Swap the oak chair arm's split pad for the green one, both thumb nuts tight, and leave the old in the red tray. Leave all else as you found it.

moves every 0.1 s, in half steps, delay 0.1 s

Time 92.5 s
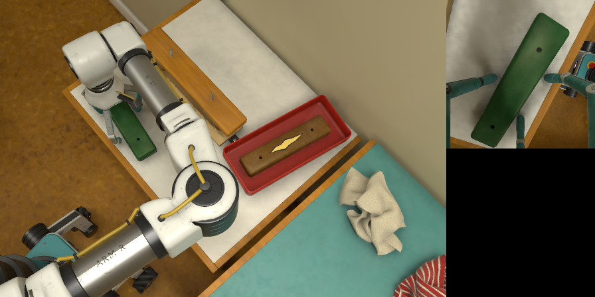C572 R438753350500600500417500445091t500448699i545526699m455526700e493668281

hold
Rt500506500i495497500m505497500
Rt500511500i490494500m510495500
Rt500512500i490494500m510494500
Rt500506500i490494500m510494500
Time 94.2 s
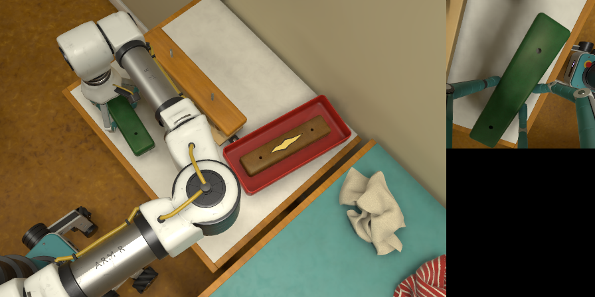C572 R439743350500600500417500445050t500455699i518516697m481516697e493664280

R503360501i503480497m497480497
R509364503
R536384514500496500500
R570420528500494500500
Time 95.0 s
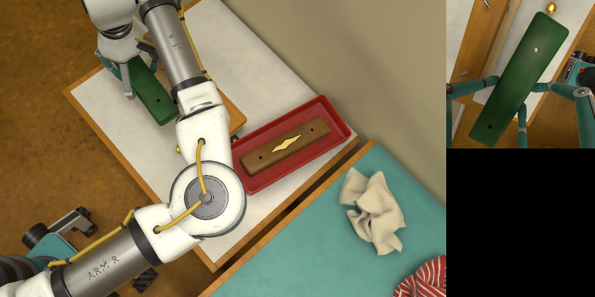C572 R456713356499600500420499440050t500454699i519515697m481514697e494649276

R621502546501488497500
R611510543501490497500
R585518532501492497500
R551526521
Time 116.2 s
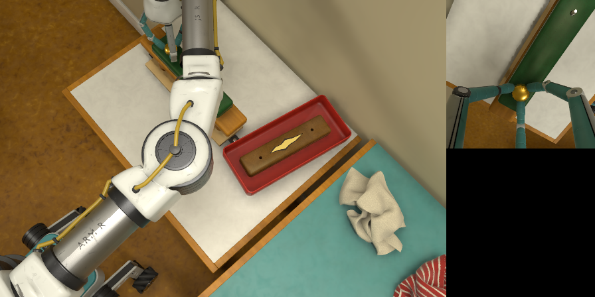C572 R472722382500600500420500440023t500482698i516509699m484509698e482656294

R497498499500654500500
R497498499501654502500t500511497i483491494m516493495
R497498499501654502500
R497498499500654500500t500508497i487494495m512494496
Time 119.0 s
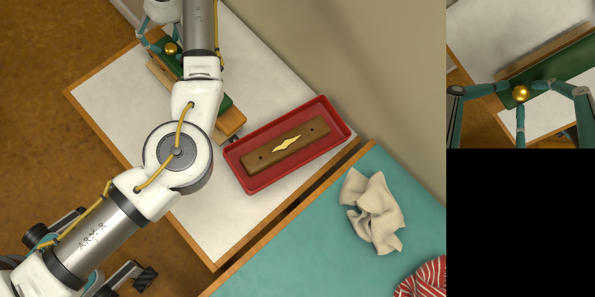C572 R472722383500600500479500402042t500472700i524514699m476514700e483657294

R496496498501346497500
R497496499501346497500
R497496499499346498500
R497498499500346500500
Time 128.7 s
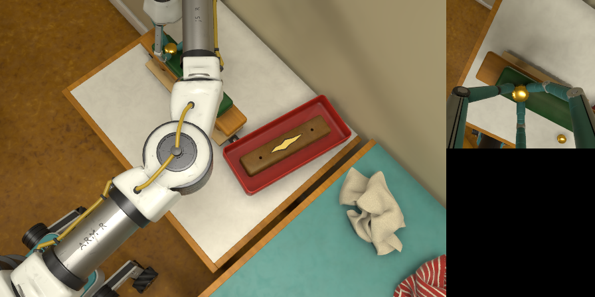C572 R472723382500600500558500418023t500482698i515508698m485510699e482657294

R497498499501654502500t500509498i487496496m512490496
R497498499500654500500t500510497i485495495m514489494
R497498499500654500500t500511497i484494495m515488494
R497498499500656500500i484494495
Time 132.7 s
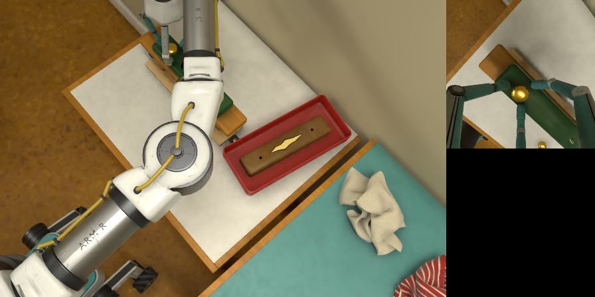C572 R472723383500600500589501455042t500473699i524513699m476514699e483657294

R496498498501346497500
R497498499501346497500
R497498499499346498500
R497498499500346500500t500505500i495497500m504497500
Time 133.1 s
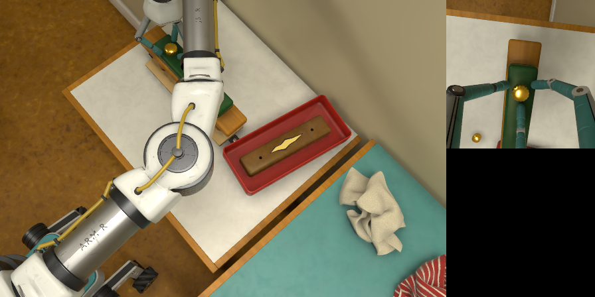C572 R472723382500600501591500541042t500473699i524514699m476514699e483657293

R497498499500346500500t500511500i490495500m509494500
R497498499500372500500t500502500i497499500m502498500
R497498499499418498500t500510497i488493496m512493496
Rt500519493i478486490m522487491
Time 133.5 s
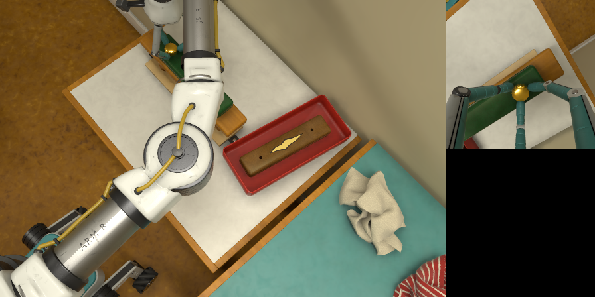C572 R472723382500600501533500594029t500479699i517511699m482510699e483658293

Rt500521493i474484489m525486490
Rt500516495i480487492m519489493
hold
R499496498500508500500i480487492m520489493
R499496498500546500500t500518494i477485490m523487491
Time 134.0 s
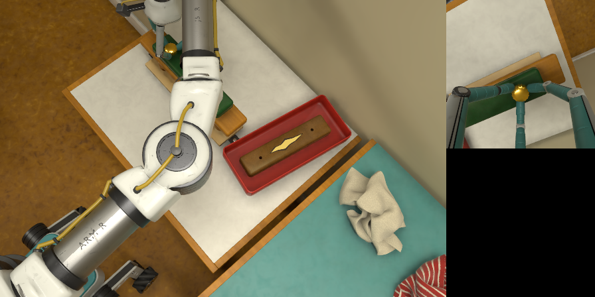C572 R472723382500600500524500597023t500482698i515510698m485509698e482658294

R499496498500592500500t500520493i475484489m524486490
R497496499500626500500i473484489
R496496498500640500500t500517494i477487491m518486492
R496496498500644500500t500516495i479489492m515487493
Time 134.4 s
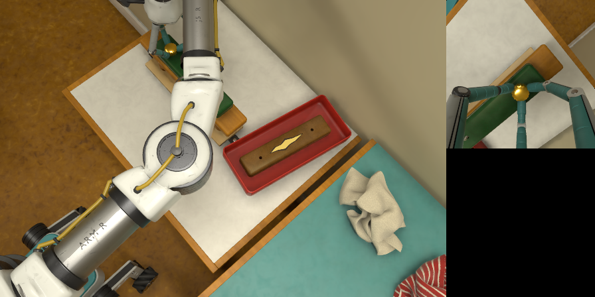C572 R472723382500600500560500580022t500482698i516509698m487510698e482658294

R497496499500646500500
R497496499500646500500
R497496499500646500500t500517494i478487491m517487492
R497496499500646500500t500516495i479488492m516488493
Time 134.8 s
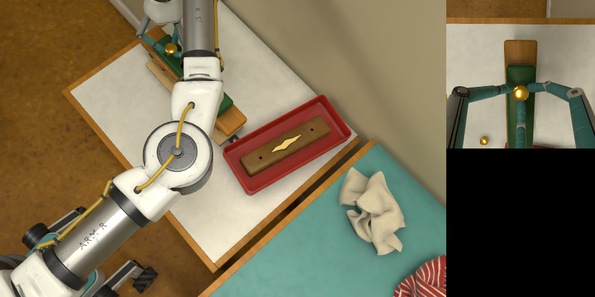C572 R472723382500600500599500510023t500482698i515510699m486509698e482658294

R497496499500648500500i480488492
R497496499500648500500m516487493
R497496499500648500500
R497496499500646500500t500517494i479487491m518486492
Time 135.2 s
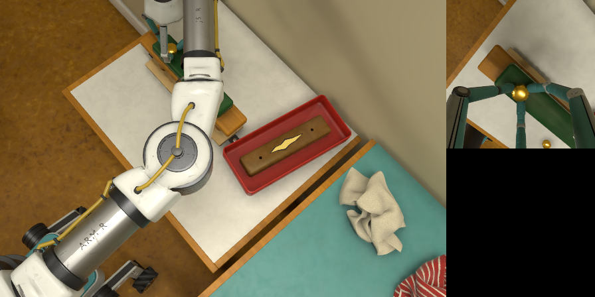C572 R472723382500600500574500433023t500482698i515510698m486509698e483658294

R497496499500646500500t500519493i476485489m522485490e498494501
R497496499500646500500t500522493i473483488m525483489
R498496501500644500500t500523492i472482487m526482488
R498496501500626500500
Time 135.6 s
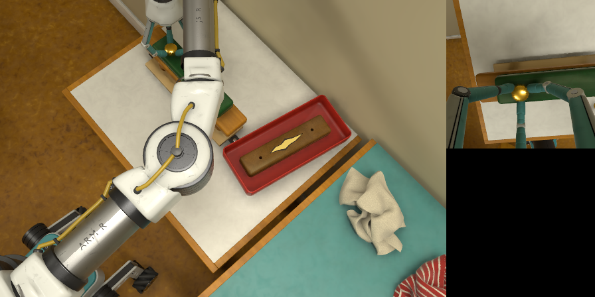C572 R472723382500600500500500400022t500482698i515510698m486509698e483657293

R498496501500604500500
R498496501500586500500
R498496501500578500500
R497496499500576500500m525481487
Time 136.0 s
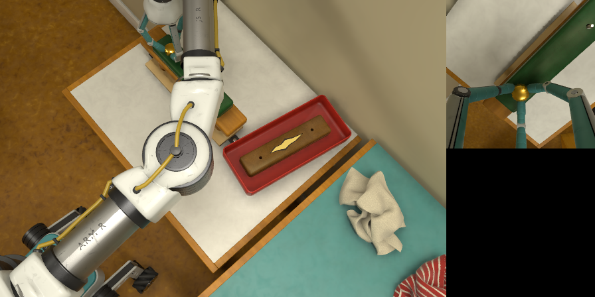C572 R472723382499600500439500420022t500482698i515510698m486509698e483657293

R497496499500576500500
R499496498500576500500
R499496498500574500500t500519494i476484490m521482490
R499496498499574498500t500516495i479487492m517484492
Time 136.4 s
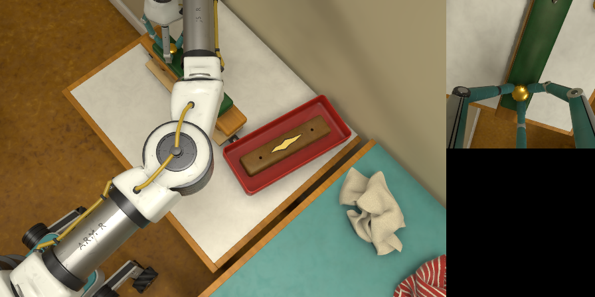C572 R472723382499600500411500453022t500482698i515510698m486509698e483657293

R499496498499576498500t500519494i476485490m520482490
R499496498500576500500t500521493i473483488m523481488
R499496498500576500500t500522492i471482487m525480487
R499496498500576500500i471483487
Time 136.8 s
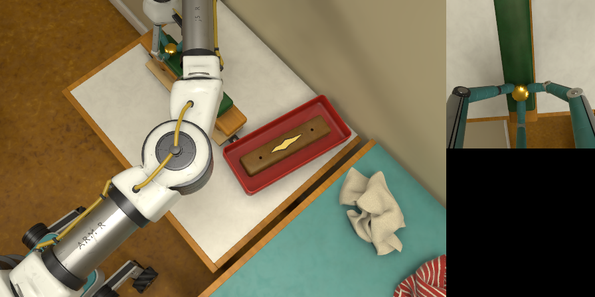C572 R472723382500600500400500494022t500482698i515509699m486509698e483656293

R499496498500576500500m523478488
R499496498500576500500
R499496498500576500500i469486487m521477488
R498496497500576500500i468488487m520476488
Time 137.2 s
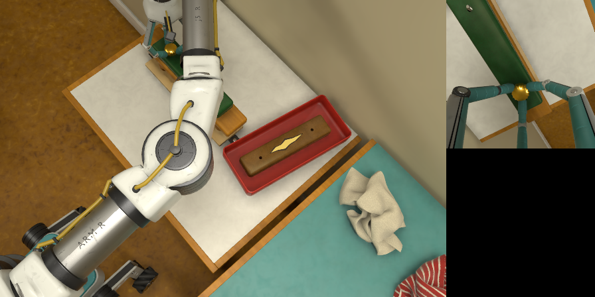C572 R472723383500600501407499537022t500482698i517507699m489511698e483656293

R498496497500574500500i467489486m518474488
R498496497500560500500i466491486m517472488
R498496497500546500500
R498496497500534500500t501522492i465493486m516469487
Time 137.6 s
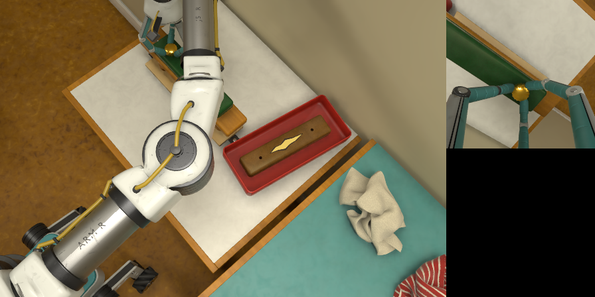C572 R472723383500600501429499570022t500482698i518505698m490513698e483656293

R498496497500528500500t501522492i465494486m515468487
R497498499500500500500t501522492i464495486m514467487
Rt501522492m514466487
Rt501522492i464496487m513465487
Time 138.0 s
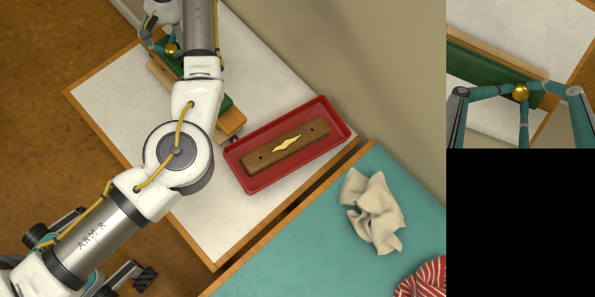C572 R472723383500600501440499580022t500482698i517506698m490513698e483656293

hold
hold
Rt501521493i473490489m517473488
R499496498499502498500t500510497i487497496m508489496
Rt500499500i500500501m499500500
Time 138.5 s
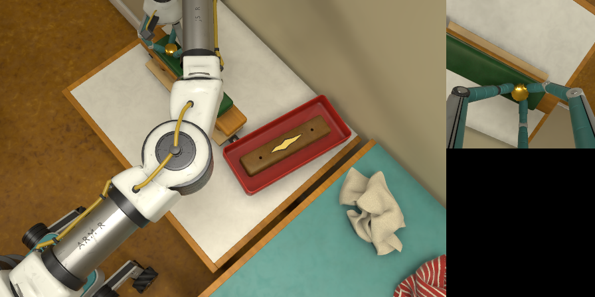C572 R472723383500600501436499576022t500481698i515509698m489512698e483656293

Ri500501500
Rt500498500i500501500m498499500
Rt500498500i501501499m498499500
Rt500496500i502502499m496500500
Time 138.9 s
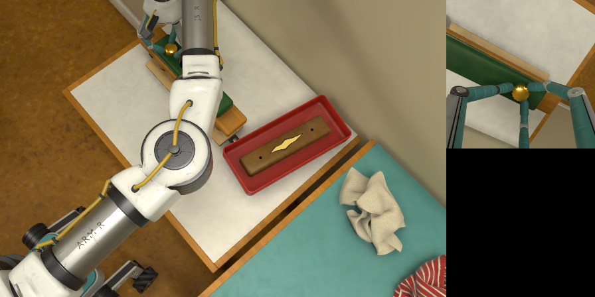C572 R472723383500600500436500577027t500479698i518510699m488515698e482656294

Rt500495501i506504500m491500501
Ri505503501m490500501
Rt500498501m494500501
Rt500499500
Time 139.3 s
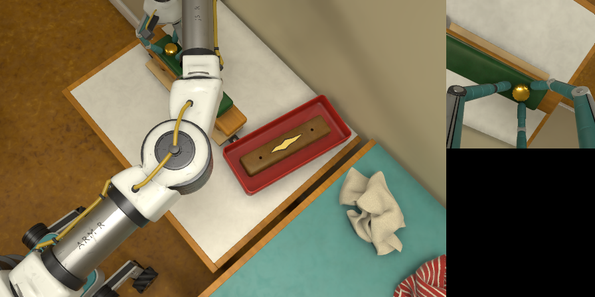C572 R472723383500600500436500577040t500474699i523513699m478514699e482656294

Rt500497500i502501500m497501500
hold
Ri502501500m498500500
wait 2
R497494499
R498484497500498500500
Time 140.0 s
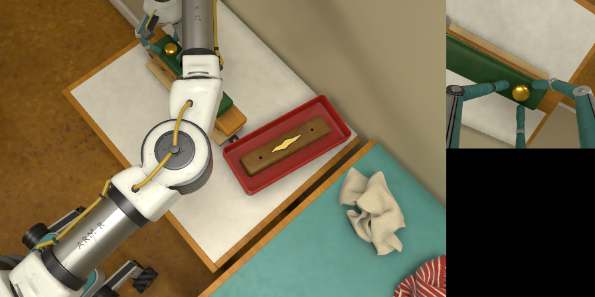C572 R472723383500600500436500577045t500471699i525515699m474515699e482656294

R500460486500488500500
R505438468500472500500
R513444431500438500500
R521462396500406500500
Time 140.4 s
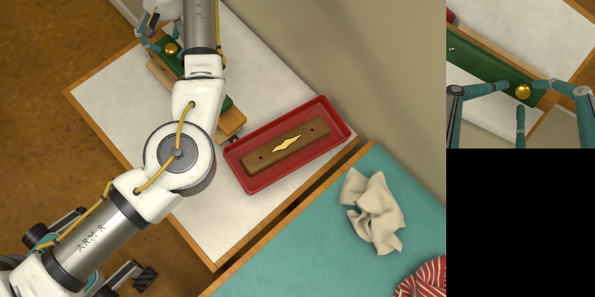C572 R473716380500600500429500571046t500471699i525515699m474515699e484654292

R529484372500384500500
R534492361497374499500
R532494358497372499500
R530496359497370499500
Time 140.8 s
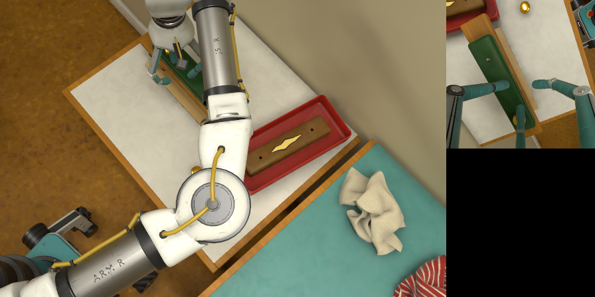C572 R478713359501600501401500514046t500471699i525515699m474515699e496653275

R531504360497368499500
R530516363497366499500
R527540373497366499500
R525566384497368499500
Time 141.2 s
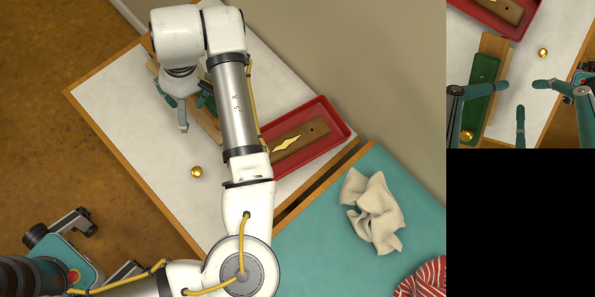C572 R483715336501600501418501442046t500471699i525515699m474515699e505655254

R520592402497374499500e519544396
R518608420497386499500
R511616442497410499500
R506612459498436501500
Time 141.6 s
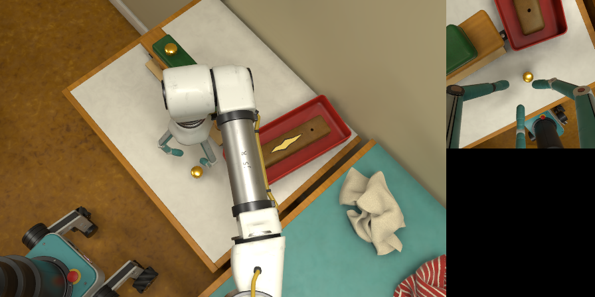C572 R487730320501600500475500403046t500471699i525515699m474515699e508662236

R503592479500464500500
R499564491
R498534497
hold
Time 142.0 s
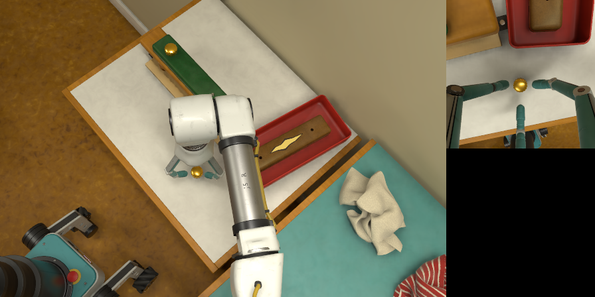C572 R488745316500600500496500400046t500471699i525515699m474515699e509669230

R497502499
hold
hold
R497508502498500501500
R497520502
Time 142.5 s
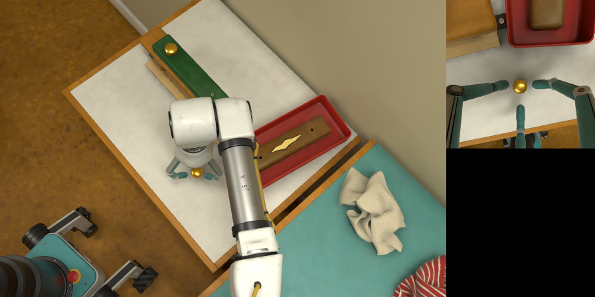C572 R488746316500600500496500400046t500471699i525515699m474515699e509670230

R497530502
R498534501
R498528501
R498522501
